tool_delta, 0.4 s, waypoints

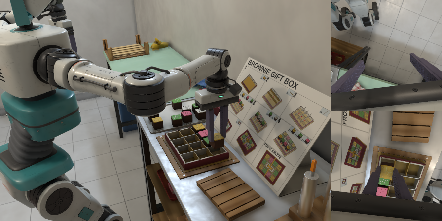R 127 533 813, 0 100 0, -94 0 -35, 33. L -494 383 1351, 0 100 0, -72 0 69, 128. Base. Camera 620, -4 47 88, 100 8 0

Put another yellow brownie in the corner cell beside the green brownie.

R500500530500500500499 L500500500500500500500
